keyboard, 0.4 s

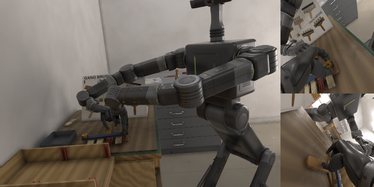R -197 428 1016, 24 88 -41, 94 -32 -14, 19, tips 14 23 124, 15 71 125, 6 43 74, -10 40 66, -21 39 60. L -116 408 916, 0 100 0, 3 0 -100, 33, tips 15 -23 124, 24 -71 125, 6 -71 125, -10 -40 66, -22 -39 60. Base. Camera 473, -3 25 97, 100 10 0

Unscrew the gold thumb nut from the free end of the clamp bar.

R> z10 L> x5 thumb -1 -4 0 index -1 3 0 middle 0 4 0
